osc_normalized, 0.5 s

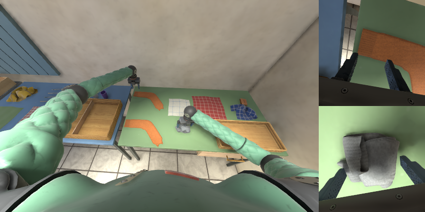R 562 -217 841, -1 0 -100, 12 -99 0, 110. L 970 247 902, 0 0 -100, -5 -100 0, 56. Base. Head 0 52. Camera 141 -1 1668, 61 0 -79, 0 -100 0

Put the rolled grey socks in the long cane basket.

[0.006, 0.015, -0.131, 0.007, -0.006, -0.007, -1.00, 0.000, 0.000, 0.000, 0.000, 0.000, 0.000, -0.01, 0.000, 0.000, 0.000, 0.000, 0.000]
